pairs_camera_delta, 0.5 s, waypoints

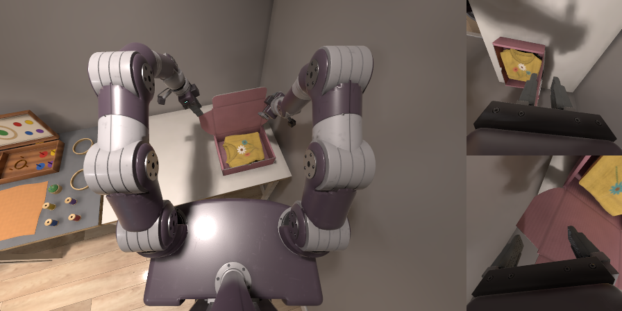R 157 -223 817, -13 -27 95, -61 78 14, 90. L -147 -194 770, 30 38 88, -24 -86 45, 30. Base. Head 0 62. Camera 1647, 0 -47 -88

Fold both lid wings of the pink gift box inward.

R: position x=+0 y=-7 z=+9 rotation rx=+0.4 ry=+0.2 rz=-0.7 | L: position x=+2 y=+6 z=+10 rotation rx=-0.1 ry=-0.2 rz=-0.4 grip=-16 | base forward=+0 left=+0 turn_left=+0.0
